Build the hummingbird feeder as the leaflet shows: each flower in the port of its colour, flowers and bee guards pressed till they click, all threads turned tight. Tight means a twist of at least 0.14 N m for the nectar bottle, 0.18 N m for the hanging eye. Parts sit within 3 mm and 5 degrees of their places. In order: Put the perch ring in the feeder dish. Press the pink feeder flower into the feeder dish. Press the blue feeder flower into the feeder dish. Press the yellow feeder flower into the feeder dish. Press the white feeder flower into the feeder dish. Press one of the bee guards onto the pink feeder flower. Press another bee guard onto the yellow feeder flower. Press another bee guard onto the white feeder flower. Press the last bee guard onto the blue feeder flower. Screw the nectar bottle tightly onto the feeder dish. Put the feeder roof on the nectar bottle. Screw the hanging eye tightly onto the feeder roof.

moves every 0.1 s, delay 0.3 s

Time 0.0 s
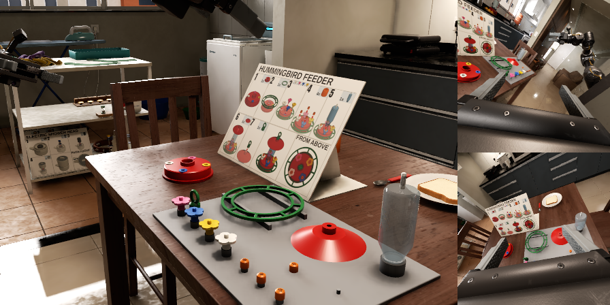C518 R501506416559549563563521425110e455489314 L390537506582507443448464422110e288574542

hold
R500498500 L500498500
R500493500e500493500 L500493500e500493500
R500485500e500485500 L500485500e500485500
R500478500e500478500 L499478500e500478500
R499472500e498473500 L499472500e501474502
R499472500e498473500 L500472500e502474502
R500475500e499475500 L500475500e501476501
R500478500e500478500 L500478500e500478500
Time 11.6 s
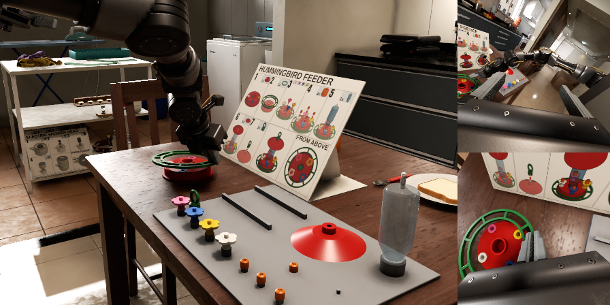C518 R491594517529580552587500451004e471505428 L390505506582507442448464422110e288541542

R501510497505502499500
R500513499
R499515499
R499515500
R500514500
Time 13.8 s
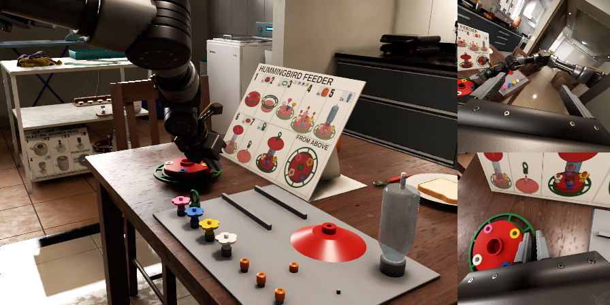C518 R490592514533576556584503446034e475505422 L390505506581507442448464422110e288541541

R483501440496514501500
R483502441497514501500
R483502442497514502500
R483503442496514502500e504502486
R483503444496513502500e503501491
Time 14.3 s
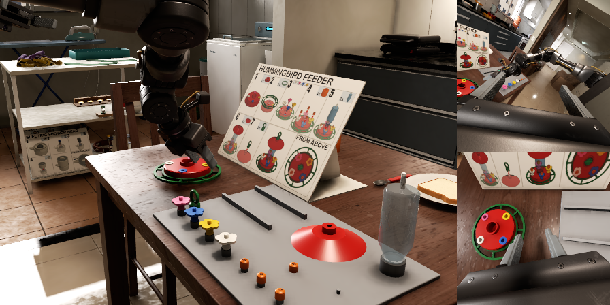C518 R484588491542578546573502431046e481501409 L390505506581507442448464422110e288541541

R487502455497511501500e502501496
R491502467498508501500e500501498
R495501481
R498501492499502500500
hold
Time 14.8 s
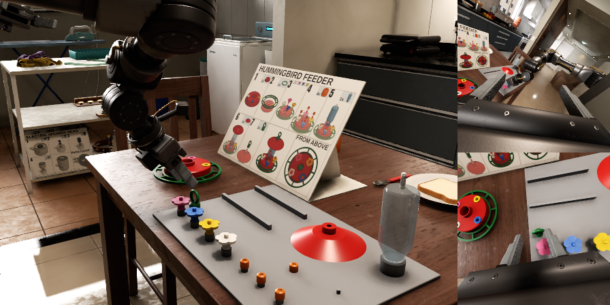C518 R476589466548581534557501418046e483502403 L390505506581507442448464422110e288541542

R500501500
hold
R500506500
R500515500499500501500
R500521499
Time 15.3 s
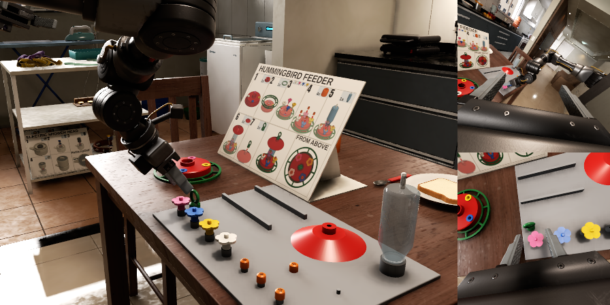C518 R475589463548582532555500416046e482502403 L390505506582507442448464422110e288541541

R500522500
R500515500
hold
hold
hold
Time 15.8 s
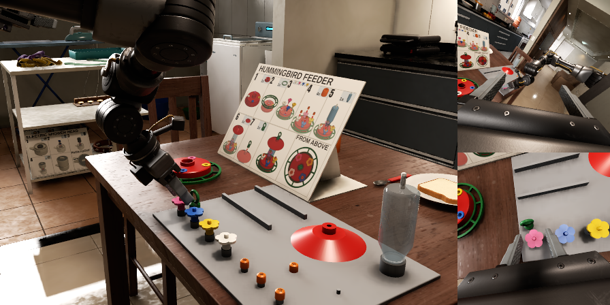C518 R476597463548582531555499416046e482507403 L390505506582507443448464422110e288541541

R500500500500500500460
R500500500500500500460
R500500500500500500460
R500500500500500500490
R500495500500500500490
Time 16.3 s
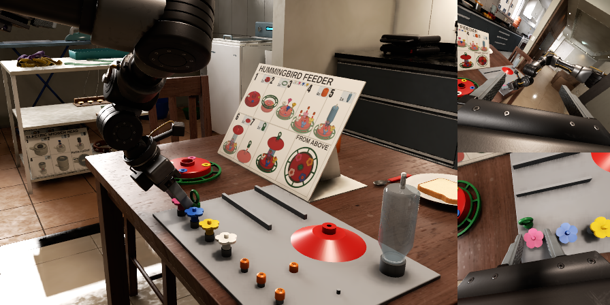C518 R475598463548582531555500416036e481508402 L390505506582507442448464422110e288541541

R500486500500500500490
R500473502
R500461506500498500500
R499464519500494500500
R498477539500488500500e498483514
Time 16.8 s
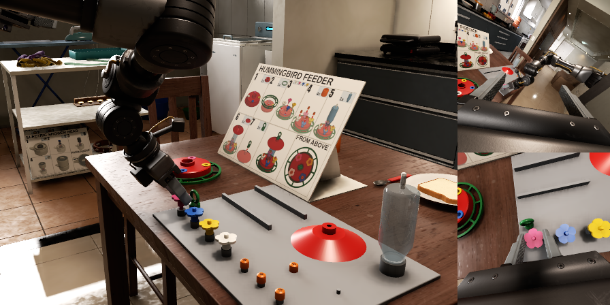C518 R475593463548582531555500417036e482505403 L390505506582507442448464422110e288541541

R497492555500484500500
R497499562501481500500
R497501561501481500500
R497501560501481500500
R496501561501481500500
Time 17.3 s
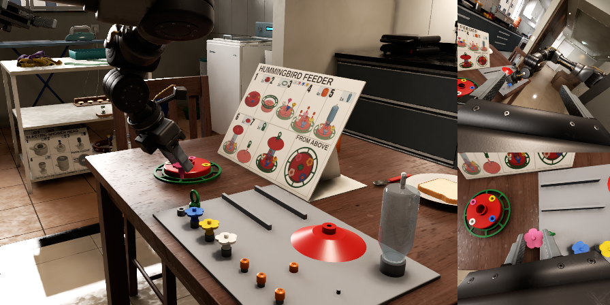C518 R474583485539582541573499432036e481498410 L390505506582507443448464422110e288541542

R495501562501480500500e486499531
R496501561501480500500
R496501559501481500500
R496501551501484501500
R497500540501488500500
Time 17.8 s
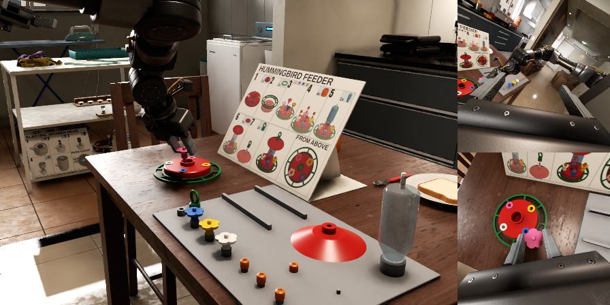C518 R473584512526582551590500456036e475499424 L390505506582507443448464422110e288541541

R498500525501492500500
R499500512
R500500503
hold
hold
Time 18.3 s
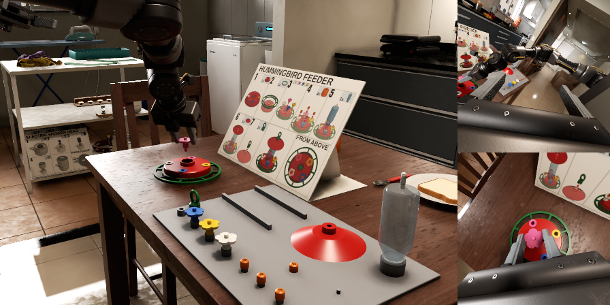C518 R471584530515582555596500473036e467500435 L390505506582507443448464422110e288541541

R503502509
R505504518500499500500
R506507525
R507509526
R505512519500500499500
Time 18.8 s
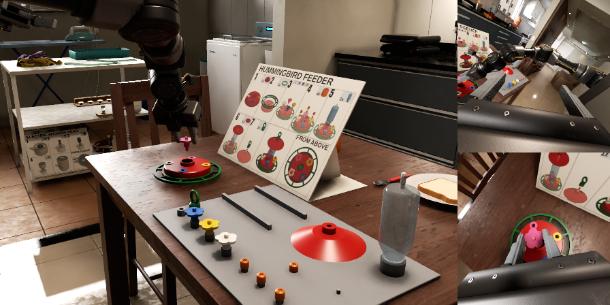C518 R473585534514582555596501474036e465501438 L390505506582507443448464422110e288541541

R503514509
R501514502
R500513500
R500511500
R499510500
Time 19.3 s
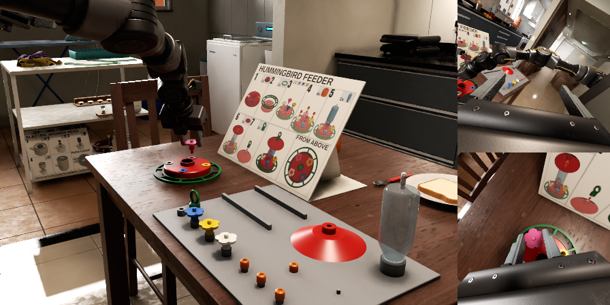C518 R474592540515582555597500474036e455507446 L390505506582507443448464422110e288541541

R500510499
R500511499500500500500
R500513499
R500515499
hold
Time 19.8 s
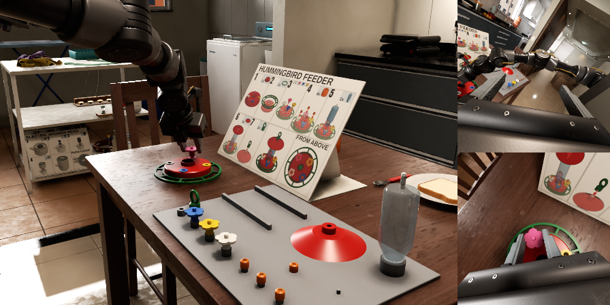C518 R474594540516581556597500474036e454510447 L390505506582507442448464422110e288541541

R500510499
R500506499
R500502499
R500501499
hold
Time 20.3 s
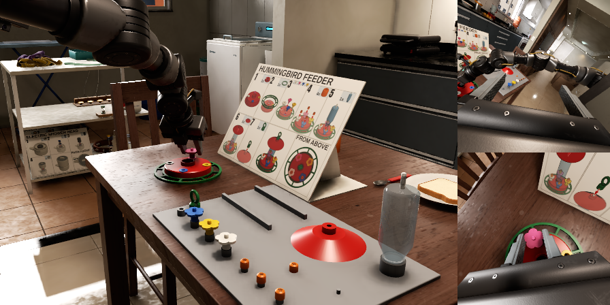C518 R474596541516581557597500474036e453511447 L390505506582507442448464422110e288541541

hold
R500501499499500500511
hold
hold
hold
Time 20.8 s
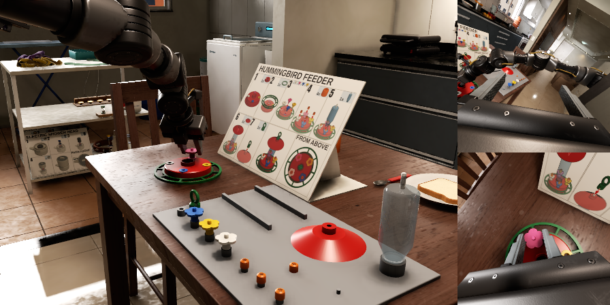C518 R474596541515582556597500474036e453511447 L390505506582507442448464422110e288541541

R500497500
R499488500
R500479498
R502472489500503500500
R502472477500506500500
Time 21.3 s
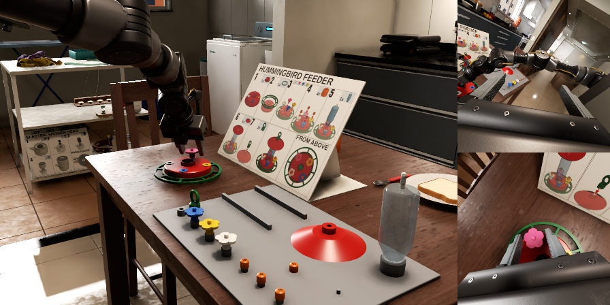C518 R474595540515582555597500474047e454510447 L390505506582507442448464422110e288541541

R505481461500511500500
R506494449499514501500
R506502442499515501500
R506504441499516501500e525496462
R505504441499516501500
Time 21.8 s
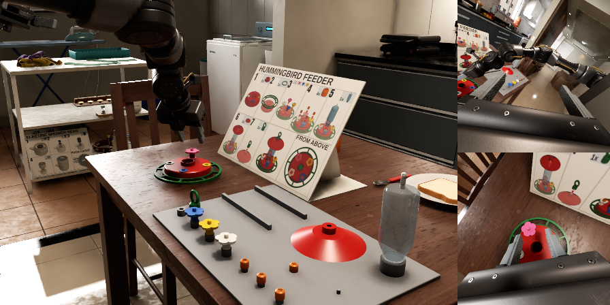C518 R476585527522582553592500462047e468501434 L390505506581507442448464422110e288541541

R505504442499516500500
R506504441499516500500
R506505441499516501500
R506505441499516501500
R505505440499516501500
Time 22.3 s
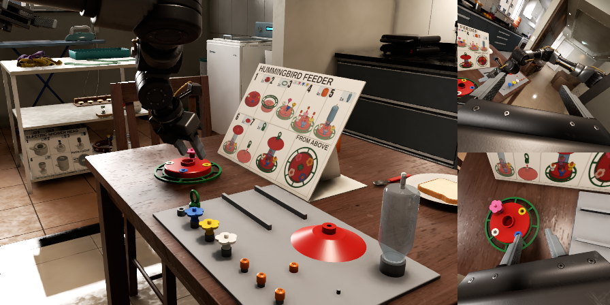C518 R479586498535583544579500439047e478501416 L390505506581507442448464422110e288541541

R505504440499516500500
R505504441498516500500e507500475
R505505441498516501500e506498476
R505505445499515501500
R505504453499513501500
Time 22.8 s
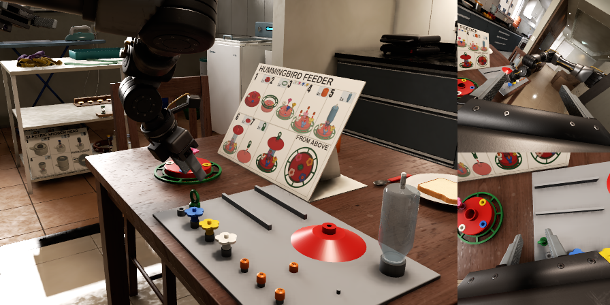C518 R482588467545583532558500419047e483502400 L390505506581507442448464422110e288541541

R503503465499510500500
R502502480
hold
hold
hold
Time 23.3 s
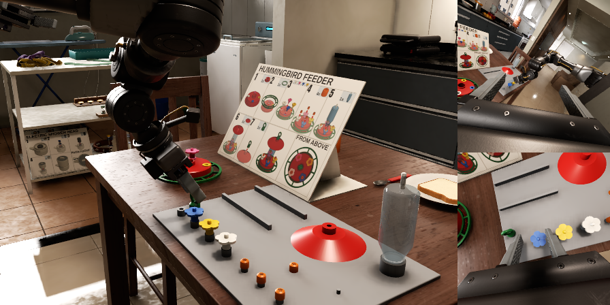C518 R483589449549584524544500410047e485502391 L390505506581507442448464422110e288541542

hold
R500506500500501500500
R500512501
R500516501
R500517501
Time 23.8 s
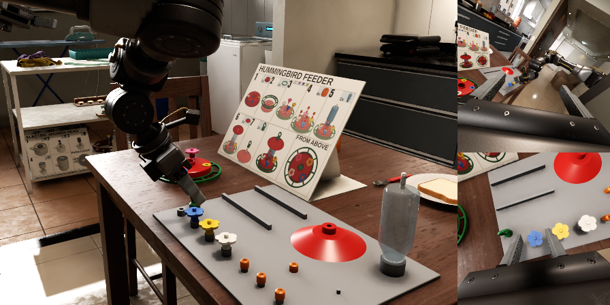C518 R483590449549584523544499410047e485502391 L390505506582507442448464422110e288541542

R499516500
R499512499
R500506499
hold
R500500500
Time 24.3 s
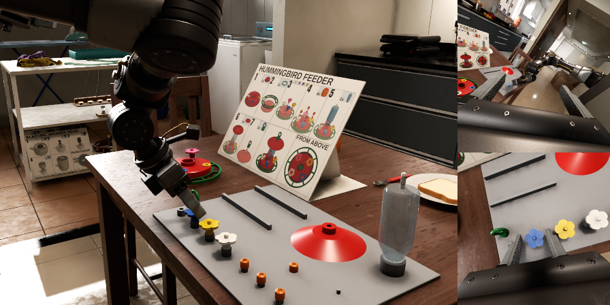C518 R483598449549584523543499410047e484507391 L390505506582507442448464422110e288541542

R500500500501500500460
R500500500501500500460
R500500500500500501460
R499500500500500501460
R500500500500500500500
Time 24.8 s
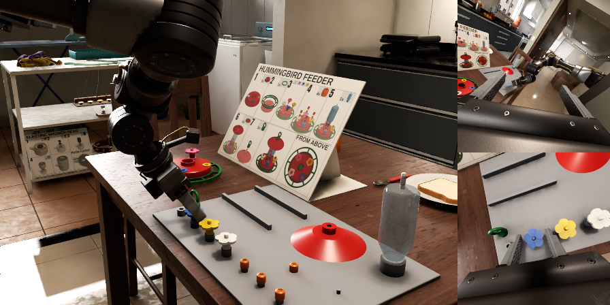C518 R483598449549584524543500410041e484508390 L390505506582507442448464422110e288541542

hold
R500499500
R500491500
R500481500
R500468502500499500500e504477505
R498462507500498500500e503473510
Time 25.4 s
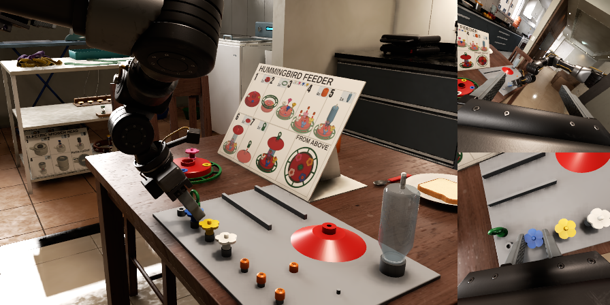C518 R483597449549584524543500410036e484507390 L390505506582507442448464422110e288541542

R493469523499492500500e501481516
R488483539499486500500e498493520
R486495550500482500500e497498522
R486499553501481500500e495502521
R485501553501481500500
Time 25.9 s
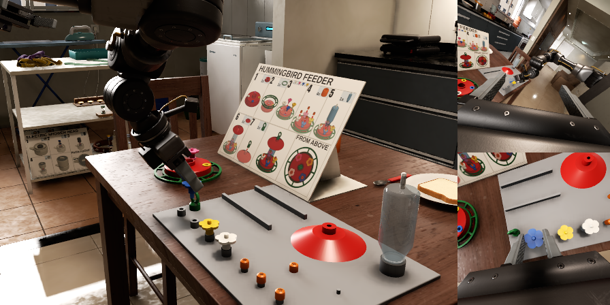C518 R480583460546584529555500416036e485498395 L390505506582507442448464422110e288541541

R485500551501481500500
R484501551500480500500
R484501551501480501500
R484501551501481501500
R485501548501482500500
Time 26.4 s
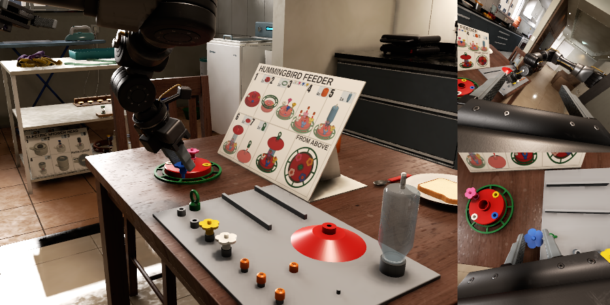C518 R473584485534584542579499438036e482500406 L390505506582507443448464422110e288541542

R488501539501485500500e491498523
R491501529501489500500e493498517
R495500515500494500500e496500509
R498500505e498501504
hold
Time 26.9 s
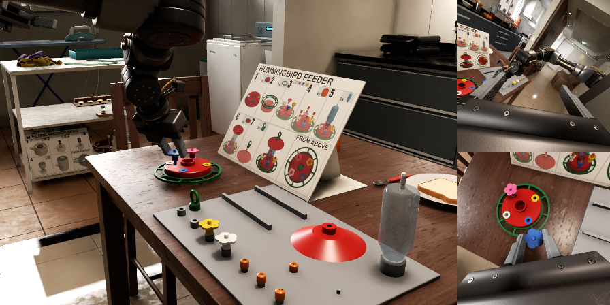C518 R467584504522584549591500459036e478500418 L390505506582507443448464422110e288541542

hold
hold
R504501509
R507504518
R510507524501499500500
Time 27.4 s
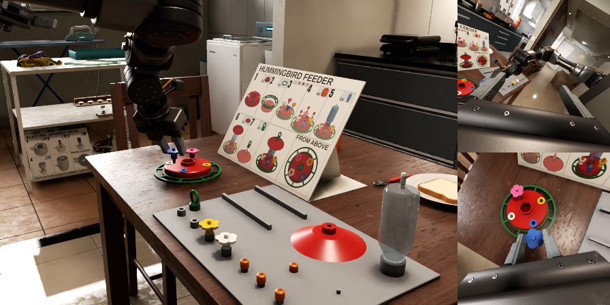C518 R467584505521584550592500460036e477501419 L390505506582507442448464422110e288541542

R510509524
R508512517
R504514509
R502514502
R500513500
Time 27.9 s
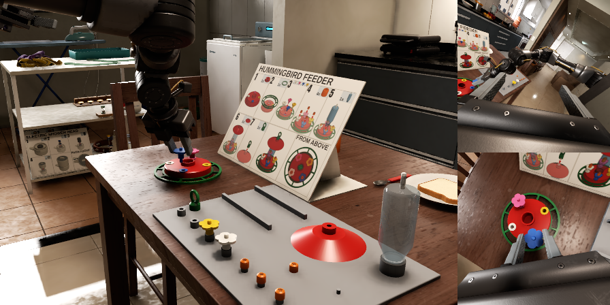C518 R471589515521584550592500461036e473503425 L390505506582507443448464422110e288541542

R500511500
R499510500
R500509500
R500511500
R500512500
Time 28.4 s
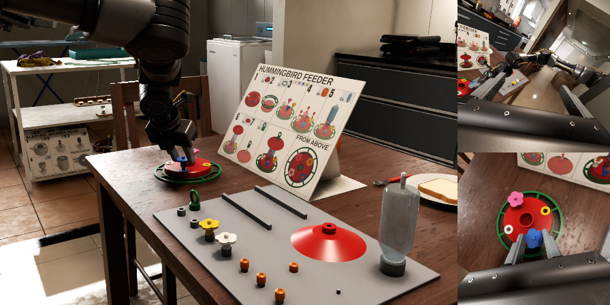C518 R471594516521584551592500461036e471507426 L390505506582507442448464422110e288541542

R500514499
R500514499
R500510499
R500505499
R500501499
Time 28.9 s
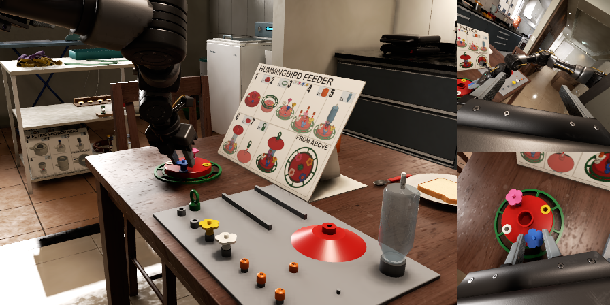C518 R471596516522583552592500461036e471509426 L390505506582507442448464422110e288541542

hold
R500500499
hold
hold
R500500500
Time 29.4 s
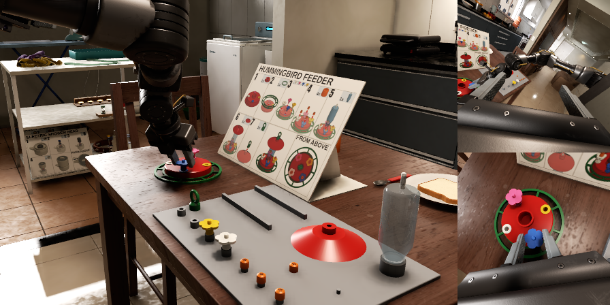C518 R471596516521584551592500461036e471509426 L390505506582507442448464422110e288541542

R500500500500500500511
hold
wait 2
R500494500
R500484500
R502474494500502500500
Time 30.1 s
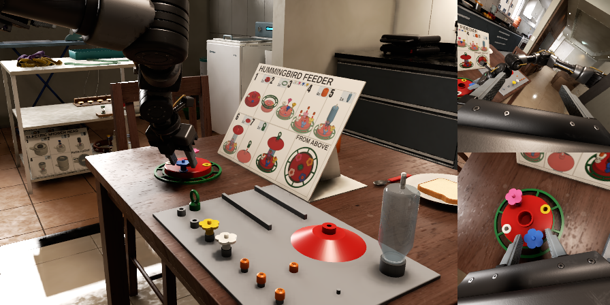C518 R471596516521584551592500461047e471509426 L390505506582507442448464422110e288541542

R504471483500505500500
R508477468500509500500
R512489454500513500500e516490470
R515500445500516500500
R515504442500516500500
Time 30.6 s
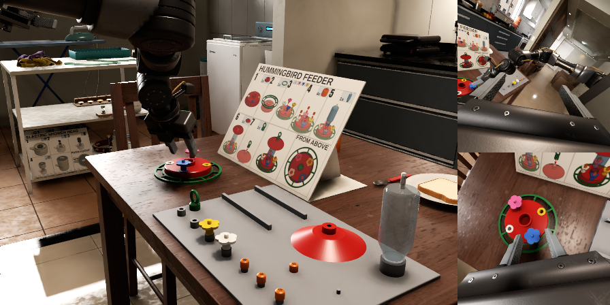C518 R473585507525583549589500454047e476502421 L390505506581507442448464422110e288541542

R515506441499517500500
R515505442499517499500
R515505442500517499500
R514505442500516500500e507500465
R515505441500516500500e506498465
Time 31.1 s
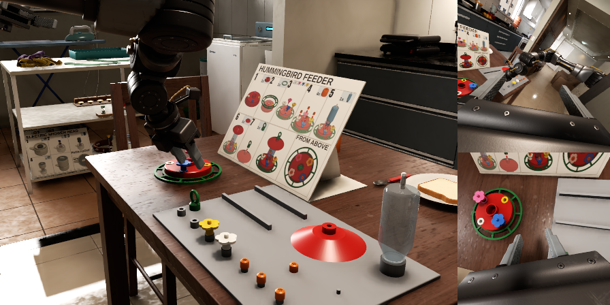C518 R481586479539583540572500431047e483502403 L390505506581507442448464422110e288541541

R515504441499516500500
R514504442499517499500
R514504443500517499500
R512504449500515499500
R510504459500511500500
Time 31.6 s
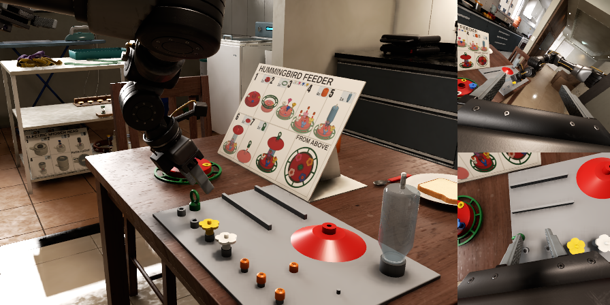C518 R487588453548583529553500415047e486502385 L390505506581507442448464422110e288541542

R506503475499507500500
R503501488
hold
R500500500500500500500
hold
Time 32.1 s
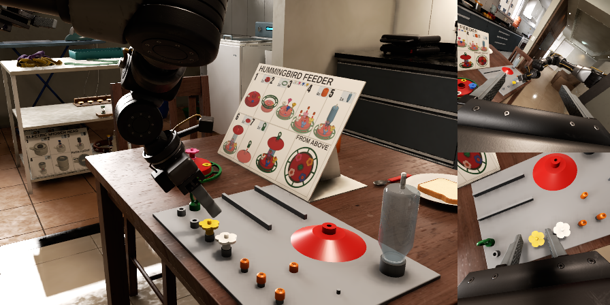C518 R491589436552583521538500407047e486502374 L390505506582507442448464422110e288541542

hold
R501510500
R501519500
R501523500e498510500
R500518500
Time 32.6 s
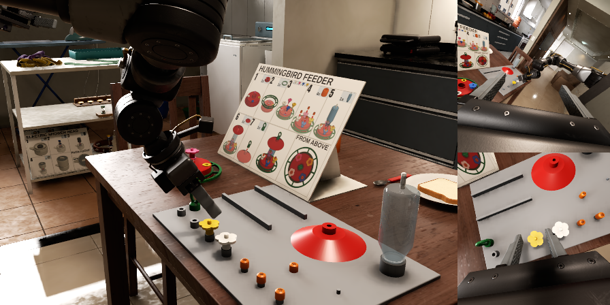C518 R491590436552583521538500407047e486503374 L390505506582507442448464422110e288541542

R500511500
R499504500
hold
R500500500501500500460
R500500500500500500460
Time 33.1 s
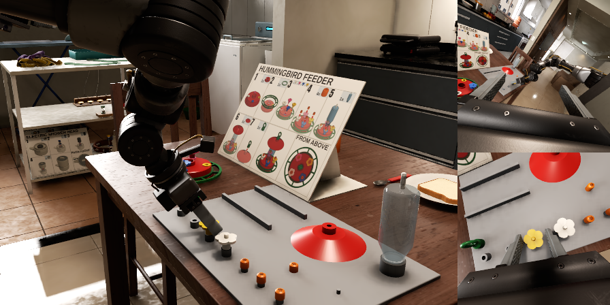C518 R492598436552583521538499407047e485506374 L390505506582507442448464422110e288541542

R500500499500500500460
R500500500500500500490
R500498500500500500490
R500490500500500500490
R500479501
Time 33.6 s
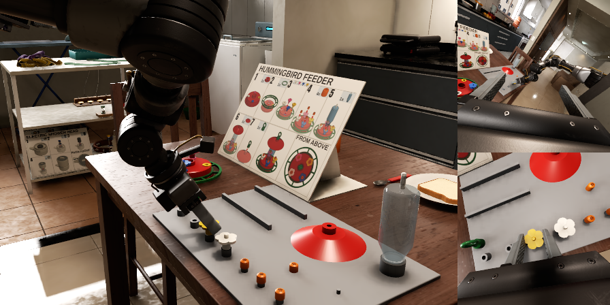C518 R492598436552583521538500407036e485506374 L390505506582507442448464422110e288541542

R499466505500499500500
R498460512500497500500
R496469530500493500500
R494485548499488500500
R493497560499485500500e499499539
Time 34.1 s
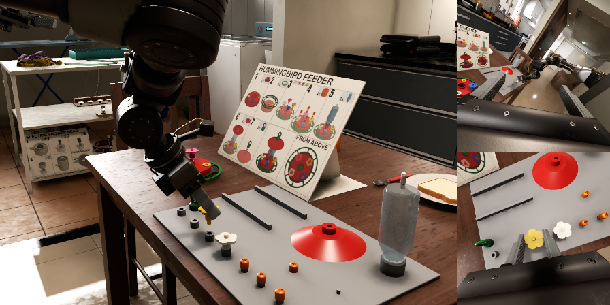C518 R491586438552582523540501408036e486501375 L390505506581507442448464422110e288541542

R492501563500484500500e497501538
R492501561501484500500
R491500561501484500500
R491500561501484500500
R491501562501484500500
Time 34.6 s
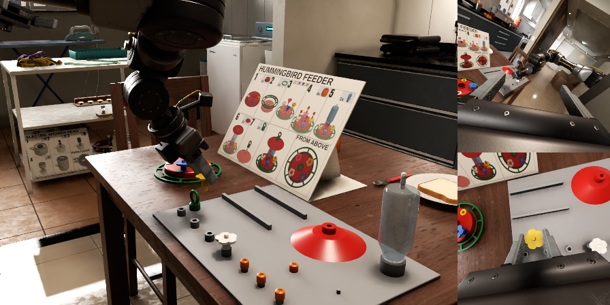C518 R487583468544583534562499421036e485500392 L390505506582507443448464422110e288541542

R492501562501483500500
R492500561501484500500
R492500559501484500500e486498539
R492500557501485500500e484498539
R493500547500487500500
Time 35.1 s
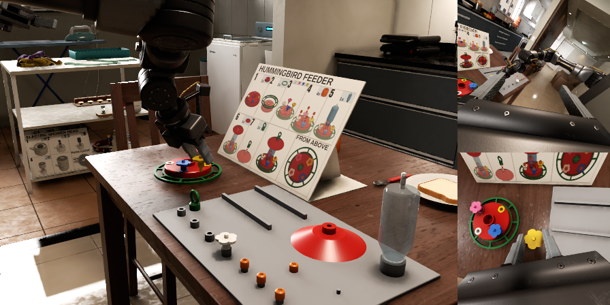C518 R483584498533583545581500441036e481502410 L390505506582507443448464422110e288541542

R494500535500490500500
R497500519
R500500506
hold
R500500500
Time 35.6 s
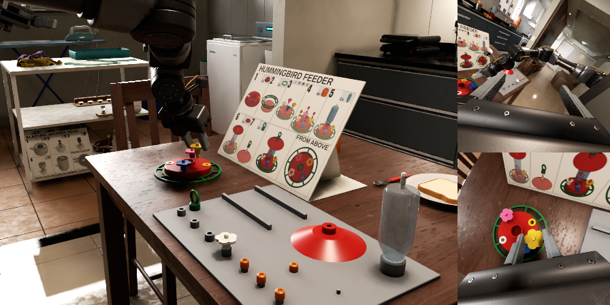C518 R480584516525583550589500455036e474501425 L390505506582507443448464422110e287541541

hold
R502501505
R506503512
R510505520
R512508524
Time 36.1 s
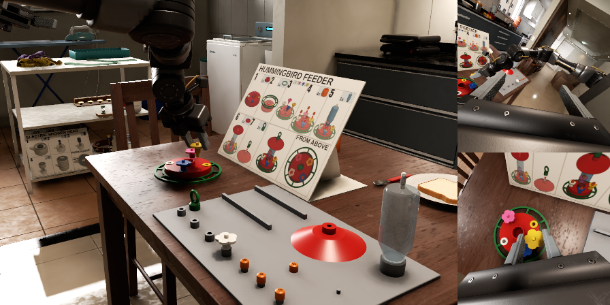C518 R481584517525583550589500455036e473502425 L390505506582507442448464422110e288541541

R511510521
R507514513501499499500
R503515505
R501514501
R500511500
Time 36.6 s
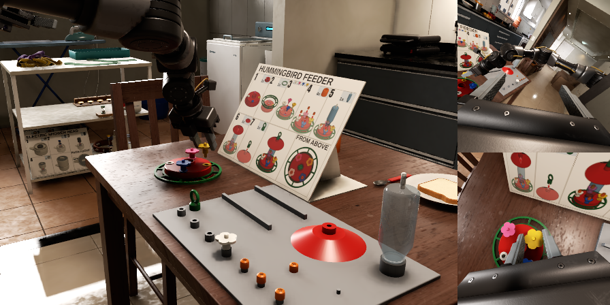C518 R485589526525583550590500456036e467505434 L390505506582507443448464422110e287541541

R500511500
R499509500
R499510500
R500512500
R500514500
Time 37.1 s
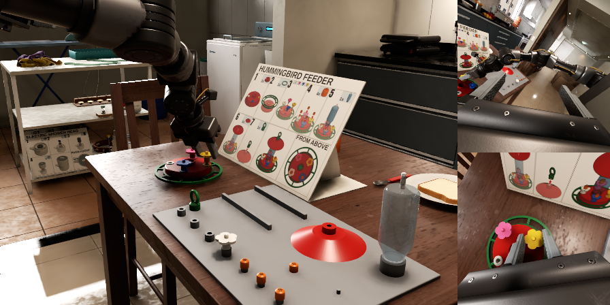C518 R486594526526582551590500456036e465509435 L390505506582507442448464422110e288541541

R500515500499500501500
hold
R499508499
R499503499
R499501499
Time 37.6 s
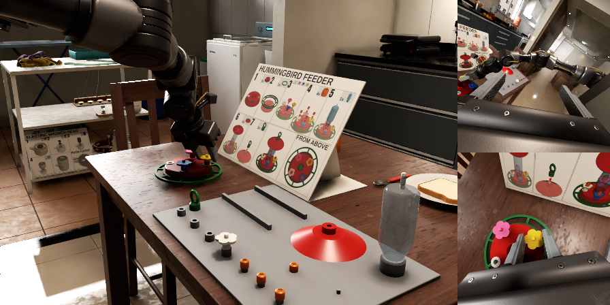C518 R486596527526582552590500456036e464511435 L390505506582507442448464422110e287541541

hold
hold
hold
R499501500500500500511
hold
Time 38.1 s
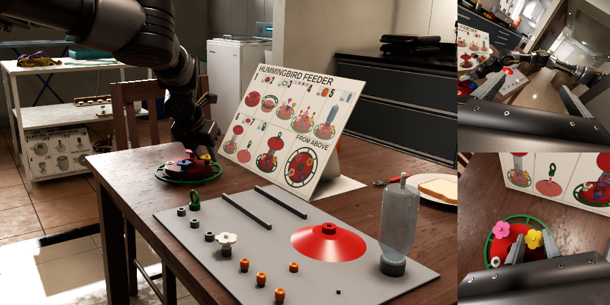C518 R486596527525582551590500456036e464510435 L390505506582507442448464422110e288541541

hold
hold
R500493500
R500483500
R502474494500501500500
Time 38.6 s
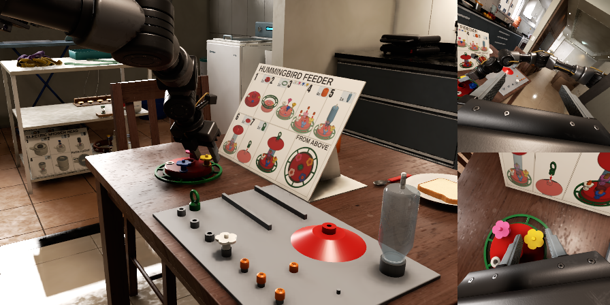C518 R485596526525582551590500456047e464511435 L390505506582507442448464422110e288541541

R503470482499504500500
R505476467499507501500
R507488453500509501500
R508499444500511501500
R508504441499512500500
